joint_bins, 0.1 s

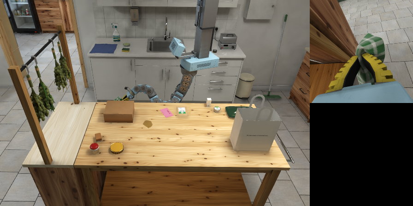R joints 37 8 -19 30 -17 -33 -34, 724 -261 769, 75 -15 -64, -19 -98 0, 3. Torso joints 29. Base. Camera 1130 1779 2207, -29 -76 -58, -94 35 1

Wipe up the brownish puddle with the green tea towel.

128 128 128 128 128 128 128 8 134 128 128 128
